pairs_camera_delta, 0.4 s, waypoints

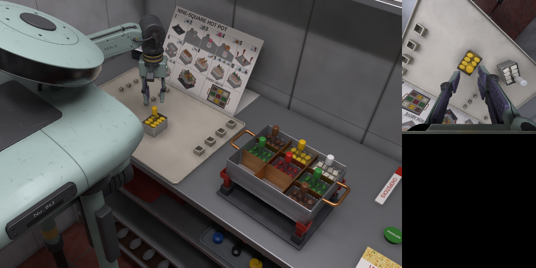R -156 -126 1328, -5 74 67, -100 -6 0, 38. Base. Camera 945, 4 -75 -66

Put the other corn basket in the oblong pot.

position x=-4 y=+45 z=+38 rotation rx=-0.1 ry=+0.4 rz=+0.2 | base forward=+0 left=+0 turn_left=+0.0
